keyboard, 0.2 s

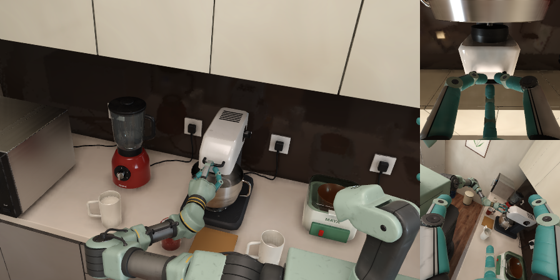R 496 423 668, -93 30 21, 23 5 97, 142, tips 0 -82 147, 71 41 147, -71 41 147. L 51 750 1056, 27 -21 94, -80 49 34, 14, tips 0 17 144, 12 -7 142, -12 -7 143. Camera 1031, 3 52 85, 100 -6 0

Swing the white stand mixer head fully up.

R> s1 L> d1 r6 w6 z11 thumb 0 8 4 index 11 -6 6 middle -11 -7 6
